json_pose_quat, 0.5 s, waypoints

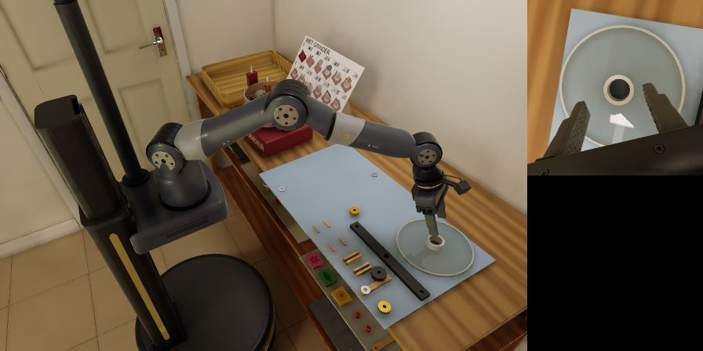R 610 -476 101, 16 -32 -93, -89 -46 0, 62. Base. Camera -44 -858 841, 31 70 -65, 89 -46 -7
{"arm": {"position": [0.610, -0.476, 0.101], "rotation": [0.097, 0.840, -0.511, 0.155], "gripper": 0.062}, "base": [0.000, 0.000, 0.000]}

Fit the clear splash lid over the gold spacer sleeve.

{"arm": {"position": [0.614, -0.488, 0.086], "rotation": [0.098, 0.843, -0.502, 0.165]}}
